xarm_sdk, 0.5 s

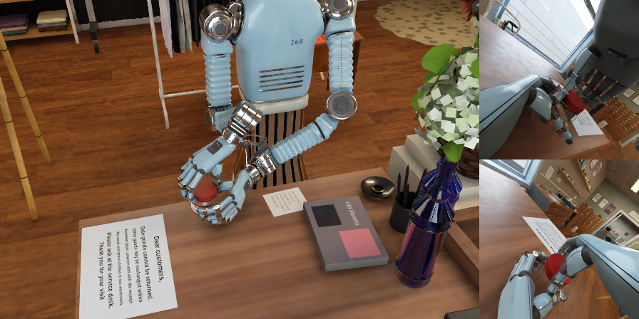R 383 -314 95, 0 0 -100, 38 -92 0, 77, tips 16 42 128, 25 135 127, 6 136 127, -11 132 122, -28 134 106. L 381 -322 55, -24 -95 -19, -97 24 0, 86, tips 16 -31 128, 25 -134 127, 6 -135 127, -11 -135 122, -28 -136 106. Camera 1380 -443 988, -77 18 -62, 24 97 -2
right.set_servo_cartesian([383.4, -314.3, 94.8, -179.9, 0.2, 22.6])
right.set_gripper_position(606)
right.move_thumb(15.6, 41.6, 127.6)
right.move_index(24.8, 134.5, 127.5)
right.move_middle(6.3, 135.6, 127.1)
right.move_ring(-11.3, 131.6, 122.4)
right.move_little(-27.6, 134.2, 106.2)
left.set_servo_cartesian([381.4, -322.5, 54.6, 178.8, -79.1, -102.9])
left.set_gripper_position(679)
left.move_thumb(15.7, -31.5, 128.0)
left.move_index(24.7, -133.9, 127.4)
left.move_middle(6.3, -134.5, 127.2)
left.move_ring(-11.3, -134.5, 122.3)
left.move_little(-27.6, -135.7, 106.0)

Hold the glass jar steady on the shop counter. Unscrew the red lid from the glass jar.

right.set_servo_cartesian([384.0, -313.5, 94.3, -179.8, 0.3, 22.6])
right.set_gripper_position(457)
right.move_thumb(16.2, 60.4, 128.1)
right.move_index(24.0, 121.4, 127.7)
right.move_middle(6.3, 126.9, 127.0)
right.move_ring(-11.3, 127.4, 122.3)
right.move_little(-27.8, 132.3, 106.3)
left.set_servo_cartesian([381.2, -323.4, 53.6, 177.8, -78.8, -101.9])
left.set_gripper_position(516)
left.move_thumb(16.8, -52.0, 129.4)
left.move_index(23.7, -122.9, 128.0)
left.move_middle(6.3, -128.8, 127.1)
left.move_ring(-11.3, -131.4, 122.3)
left.move_little(-27.7, -134.1, 106.1)
